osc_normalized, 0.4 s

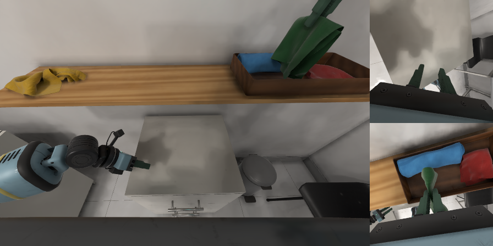R 598 -335 1256, 17 1 -98, 1 -100 -1, 9. L 387 166 840, 14 -58 -80, -43 -77 48, 37. Base. Head 0 49. Camera 186 0 1323, 66 0 -75, 0 -100 0

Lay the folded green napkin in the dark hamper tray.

[0.013, -0.012, -0.144, 0.001, 0.041, 0.000, 0.88, 0.000, 0.000, 0.000, 0.000, 0.000, 0.000, 0.33, 0.000, 0.000, 0.000, 0.000, 0.000]
